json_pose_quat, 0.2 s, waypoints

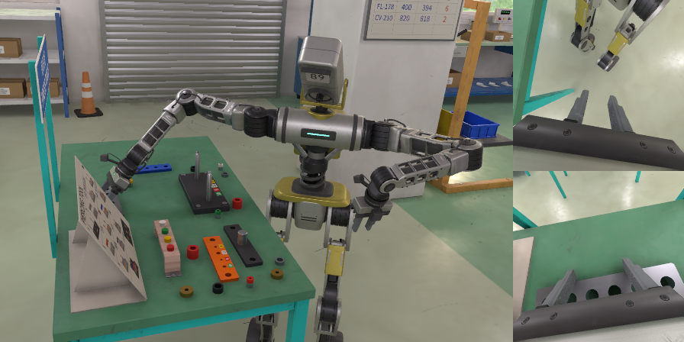R 237 -739 24, 36 -54 -76, -83 -55 0, 85. L 321 172 104, -31 -16 -94, -45 89 0, 36. Base. Camera 1710 28 861, -91 -13 -40, -17 98 6
{"right": {"position": [0.237, -0.739, 0.024], "rotation": [0.162, 0.826, -0.444, 0.306], "gripper": 0.085}, "left": {"position": [0.321, 0.172, 0.104], "rotation": [0.172, 0.229, -0.957, 0.041], "gripper": 0.036}, "base": [0.000, 0.000, 0.000]}

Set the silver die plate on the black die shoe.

{"right": {"position": [0.236, -0.737, 0.036], "rotation": [0.152, 0.839, -0.431, 0.295], "gripper": 0.073}, "left": {"position": [0.321, 0.171, 0.104]}}
